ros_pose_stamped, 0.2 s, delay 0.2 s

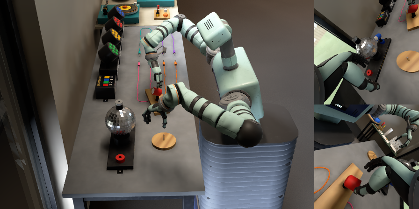R 416 -148 130, 0 0 -100, -23 97 0, 56, tips 13 5 105, 20 74 105, 5 74 105. L 428 280 208, 0 0 -100, -86 50 0, 57, tips 13 -4 105, 20 -73 105, 5 -74 105. Base. Camera 434 1495 1149, -1 -82 -57, -100 2 -1
right_pose: {position: {x: 0.4157, y: -0.1481, z: 0.1302}, orientation: {x: 0.114, y: -0.993, z: 0.000, w: 0.000}}
right_gripper: {position: 0.0563}
right_thumb: {thumb_x: 0.0125, thumb_y: 0.0048, thumb_z: 0.1046}
right_index: {index_x: 0.0203, index_y: 0.0738, index_z: 0.1054}
right_middle: {middle_x: 0.0054, middle_y: 0.0737, middle_z: 0.1052}
left_pose: {position: {x: 0.4279, y: 0.2804, z: 0.2075}, orientation: {x: 0.498, y: -0.867, z: 0.001, w: 0.000}}
left_gripper: {position: 0.0566}
left_thumb: {thumb_x: 0.0130, thumb_y: -0.0043, thumb_z: 0.1046}
left_index: {index_x: 0.0203, index_y: -0.0733, index_z: 0.1051}
left_middle: {middle_x: 0.0054, middle_y: -0.0737, middle_z: 0.1055}
base: {forward: 0.0000, left: 0.0000, turn_left: 0.000}

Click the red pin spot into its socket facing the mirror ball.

right_pose: {position: {x: 0.4159, y: -0.1480, z: 0.1249}, orientation: {x: 0.114, y: -0.993, z: 0.000, w: 0.000}}
right_gripper: {position: 0.0569}
right_thumb: {thumb_x: 0.0117, thumb_y: 0.0044, thumb_z: 0.1044}
right_index: {index_x: 0.0205, index_y: 0.0737, index_z: 0.1055}
right_middle: {middle_x: 0.0053, middle_y: 0.0743, middle_z: 0.1053}
left_pose: {position: {x: 0.4272, y: 0.2788, z: 0.2070}, orientation: {x: 0.498, y: -0.867, z: 0.001, w: 0.000}}
left_gripper: {position: 0.0569}
left_thumb: {thumb_x: 0.0136, thumb_y: -0.0043, thumb_z: 0.1045}
left_index: {index_x: 0.0203, index_y: -0.0735, index_z: 0.1051}
left_middle: {middle_x: 0.0054, middle_y: -0.0738, middle_z: 0.1055}
base: {forward: 0.0000, left: -0.0001, turn_left: 0.000}
